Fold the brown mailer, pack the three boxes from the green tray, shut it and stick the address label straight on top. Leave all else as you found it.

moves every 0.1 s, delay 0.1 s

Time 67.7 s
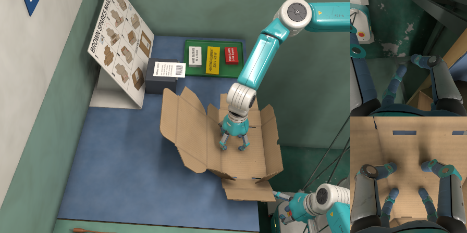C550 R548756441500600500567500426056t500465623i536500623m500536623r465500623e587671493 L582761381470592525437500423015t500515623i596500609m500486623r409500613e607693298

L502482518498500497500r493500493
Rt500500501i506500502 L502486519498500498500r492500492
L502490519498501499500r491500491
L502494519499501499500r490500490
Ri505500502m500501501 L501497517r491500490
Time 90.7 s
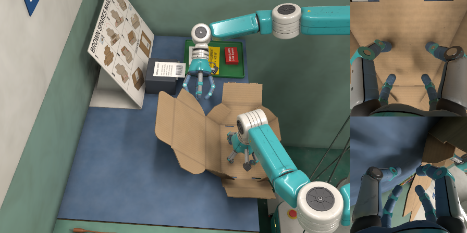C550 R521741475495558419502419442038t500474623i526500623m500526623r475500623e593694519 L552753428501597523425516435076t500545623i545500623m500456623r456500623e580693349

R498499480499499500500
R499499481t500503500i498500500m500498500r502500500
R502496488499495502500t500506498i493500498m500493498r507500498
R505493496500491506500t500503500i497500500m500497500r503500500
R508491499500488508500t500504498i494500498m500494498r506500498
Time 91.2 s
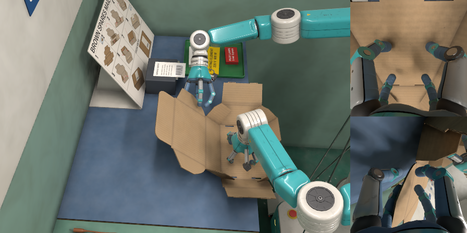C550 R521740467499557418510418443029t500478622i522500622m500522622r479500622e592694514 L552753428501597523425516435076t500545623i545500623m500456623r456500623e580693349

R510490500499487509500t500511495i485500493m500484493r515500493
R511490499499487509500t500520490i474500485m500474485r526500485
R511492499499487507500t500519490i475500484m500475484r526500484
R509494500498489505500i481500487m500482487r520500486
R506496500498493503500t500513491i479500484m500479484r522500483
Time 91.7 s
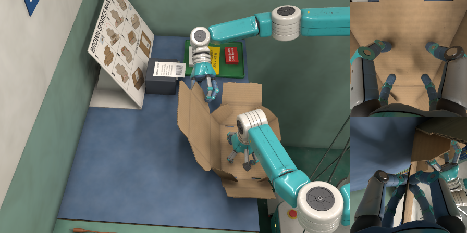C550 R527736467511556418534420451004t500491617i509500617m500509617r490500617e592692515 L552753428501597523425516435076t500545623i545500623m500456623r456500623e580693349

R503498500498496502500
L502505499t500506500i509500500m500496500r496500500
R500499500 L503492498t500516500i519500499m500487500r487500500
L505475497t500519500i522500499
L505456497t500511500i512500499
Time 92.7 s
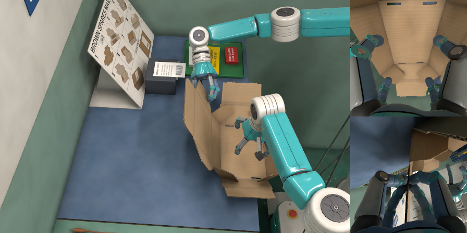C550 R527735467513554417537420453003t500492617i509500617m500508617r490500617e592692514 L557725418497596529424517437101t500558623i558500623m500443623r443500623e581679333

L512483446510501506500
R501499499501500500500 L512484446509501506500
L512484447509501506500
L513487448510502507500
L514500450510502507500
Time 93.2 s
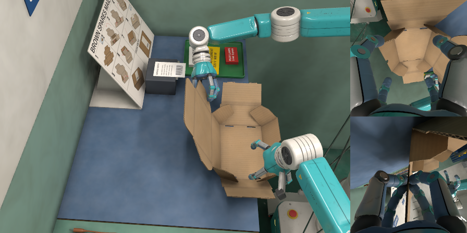C550 R527735467513555417537420453003t500492617i509500617m500508617r490500617e592692514 L563717392487588545421519441101t500558623i558500623m500443623r443500623e597678305

L515515453511501507500e559492458
L515525455512501507500
L516529457512502507500
L515529460511502507500
L513527463511502507500
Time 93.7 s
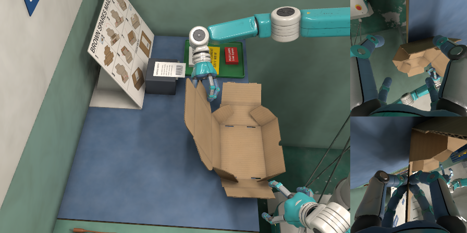C550 R528735467513555417537420453003t500492617i509500617m500508617r490500617e592692514 L571730365477573564417519448101t500558623i558500623m500443623r443500623e634671282

L508531476508501506500
L502539494505500504500
L498538507503500502500
L497530510
L498517508e491515503
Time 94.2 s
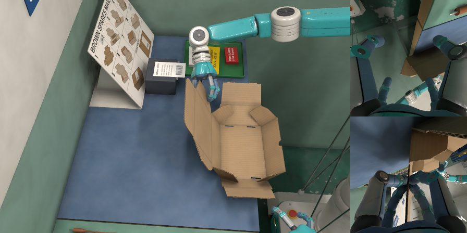C550 R527735467513555417537420453003t500492617i509500617m500508617r490500617e592692515 L572747361473565571415518450101t500558623i558500623m500443623r443500623e638680280

L500506504e494503502
hold
hold
hold
hold
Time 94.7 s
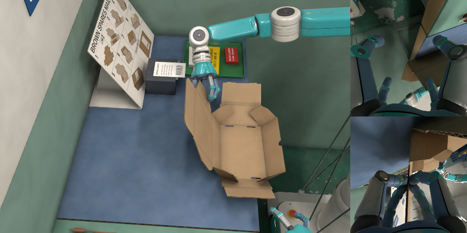C550 R527735467513555417537420453003t500492617i509500617m500508617r490500617e592692514 L572750362473565571415518450101t500558623i558500623m500443623r443500623e635683281

L501498499
hold
L501498499
hold
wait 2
L500499501t500499500
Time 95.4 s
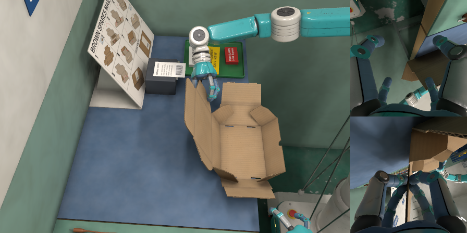C550 R527735467513555417537420453003t500492617i509500617m500508617r490500617e592692514 L572750362473565571415518450101t500558623i558500623m500443623r443500623e635683281

L499499502t500501500
L500499509501497501500t500501500
L503500517501494500500
L504500521502493500500e487497504
L504499521502494500500e487501505
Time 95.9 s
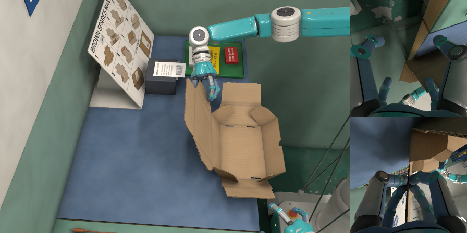C550 R527735467513555417537420453003t500492617i509500617m500508617r490500617e592692514 L572751368468564570419519445102t500558623i558500623m500443623r443500623e632683282

L506499520502494500500t500503500i504500500m500496500r496500500e495512503
L506499518500492500500
R501499500 L505498516499490501500
L503497515499489502500
L503497515499489502500e511543507
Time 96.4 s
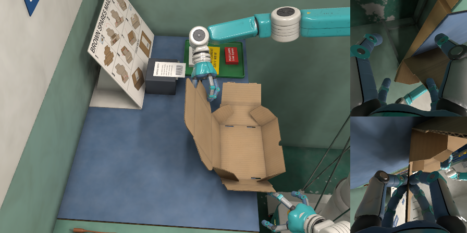C550 R527735467513555417537420453003t500492617i509500617m500508617r490500617e592692514 L575750378457563565427519434108t500561623i561500623m500439623r440500623e633696284

L503498515499489501500e510545511
L506498520497486501500t500505500i505500500m500495500r494500500e505554521
L508497527495480502500t500503500i500500501m500499500r498500500e497565536
R503498500500500504500 L506494525494483502500t500503500i503500500m500497500r495500500e490556540
R508496500501500509500 L502493520494491503500i501500500e485533532
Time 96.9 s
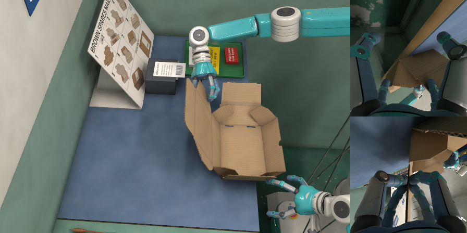C550 R528735467512555417539421453003t500492617i509500617m500508617r490500617e593693517 L577749390440566546448512415114t500565623i563500623m500437623r436500623e634725297

R513495500501500513500 L499493517492497505500t500496500i498500500m500501500r501500500e481520528
R516494500501500516500 L496492518488499508500t500488501i486500502m500514502r514500502
R517495499501500517500 L492490518485501511500t500480501i473500501m500527501r527500501
R516496500502500517500 L487489515487504514500t500472499i460500497m500540497r540500497
R516497500502500516500 L484490513491509513500t500477497i467500494m500534494r534500494
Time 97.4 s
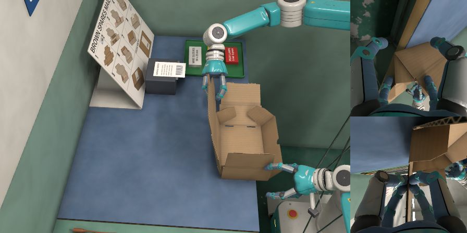C550 R535733467496558418559435451003t500492617i509500617m500508617r490500617e603693539 L573745398428562532449485415073t500545624i540500624m500458625r459500625e621732312

R515498499501500516500 L483493512496515506500t500508499i513500499m500489499r487500499
R513499498501500515500 L482495513500518498500t500514500i522500501m500480499r475500500
R510499497500500512500 L484497514504519492500m500475499r466500501
R509499494500499507500t500511492r522500484 L487499516504519486500t500498499i503500499m500492498r476500500
R507501492500498504500 L490500518500518478500t500495500m500502500r478500501
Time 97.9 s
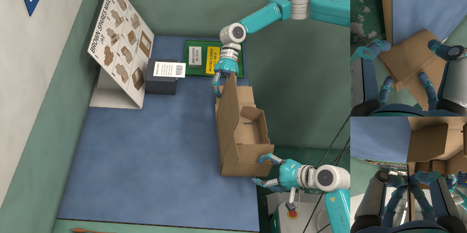C550 R539732468481556420571452449002t500492617i508500617m500508617r490500617e611694549 L565743404445565552425489435092t500548623i548500623m500443622r461500621e612719307

R505502492 L492500517497515478500m500509501r479500501
R502501494500498501500 L496500508497508486500i498500500m500510501r492500500
Re498496499 L500499502m500511501r500500501
R502498497r523500483 Lm500511500r505500501
Lm500510500r509500502
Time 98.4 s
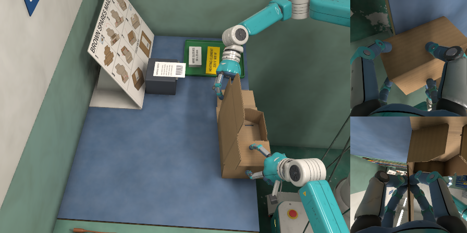C550 R541733467481556419573453451002t500492617i508500617m500508617r490500617e611694549 L564743409467575557416504446080t500544623i544500623m500451623r441500622e603710310

Lm500510500r512500502
Lm500510500r514500501
Lm500509500r514500501
Lr513500500
Lm500507500r512500500
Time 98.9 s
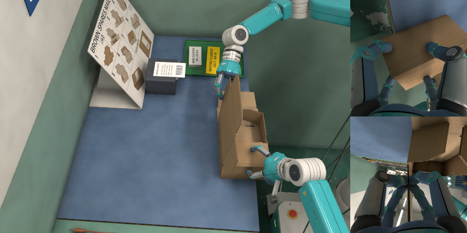C550 R541733467481556419573453451002t500492617i508500617m500508617r490500617e611694549 L564743409467575557416504446075t500544623i544500623m500456623r450500624e603710310

Lr511500499
Lr510500499
hold
Lm500505500
hold
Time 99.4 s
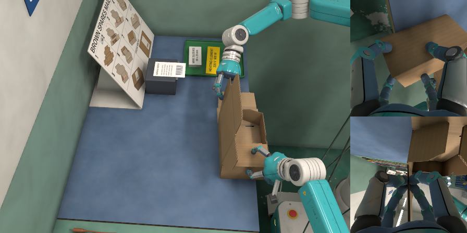C550 R541733467482556419573453451002t500492617i508500617m500508617r490500617e611694549 L564743409467575557416504446073t500544623i544500623m500457623r458500623e603710310

hold
R497498499500500498500 Lm500504500
R493497499500500494500 Lr505500500
R492497499500500493500 Lr504500500
R496498499 L500500500500500500500m500503501r503500500
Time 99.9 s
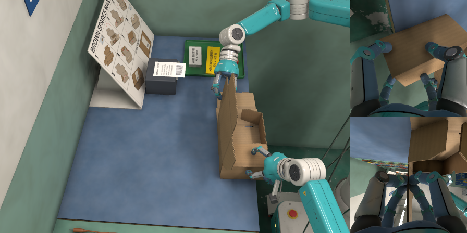C550 R539732466486557419570448451002t500492617i508500617m500508617r490500617e608694546 L563743409467575557416504446073t500544623i544500623m500458623r459500623e603710310

hold
Lm500502500r502500500
Lt500499500i499500500m500504500r504500500
L503500501495497493500t500497500i496500500m500505499r505500500
L506500504489493484500t500493499i490500499m500511498r510500498
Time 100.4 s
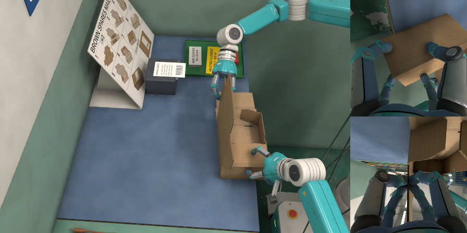C550 R538732466486557419569447451002t500492617i508500617m500508617r490500617e608694546 L564744409469578554417506444071t500543623i543500623m500459624r459500623e601710311

L506501505484493481500m500510498
L505503503480494484500
L501503499479503486500t500500501i502500501m500496501r498500501
L496502496480516486500i504500501m500494501r496500501
L494503494482523491500i504500501m500493501r495500502
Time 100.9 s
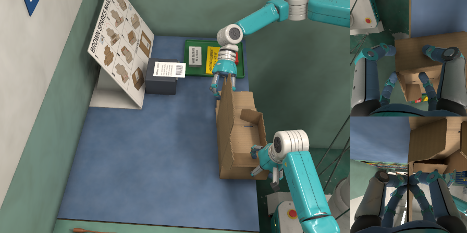C550 R538732466486557419569447451002t500492617i508500617m500508617r490500617e608694546 L565745409495597523418509443063t500539623i538500623m500462623r461500623e588701327

L495506494484525498500m500497500r497500501
L497507495487520501500m500499500
L499506498489512501500m500501500
L500506499492505501500r503500500
L501506500t500499500i499500500r500500501
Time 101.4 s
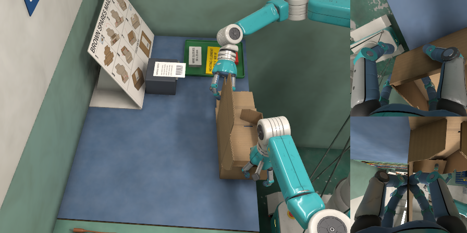C550 R538732466486557419569447451002t500492617i508500617m500508617r490500617e608694546 L563748407500600502405501469066t500539624i539500623m500460623r456500623e584696335

L501506500t500496499i496500499m500504499r504500499
L500507500t500492498i490500498m500509498r510500498
L500507500
L501506499t500494499i492500499m500508499r510500499
L501505499t500496499i494500499m500509499r509500499
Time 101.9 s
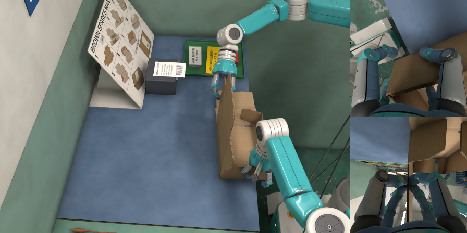C550 R538732466486557419569447451002t500492617i508500617m500508617r490500617e608694546 L563752406500600500405500469054t500532622i530500622m500465622r463500622e584698336

L500504500t500494499i493500499m500512498r511500499
L500502500t500493499i492500498m500513498r511500498
Lt500493499i492500498m500514497r511500498
Lt500493498i493500498m500514496r510500497
L500499500t500491498i493500498m500516496r513500497
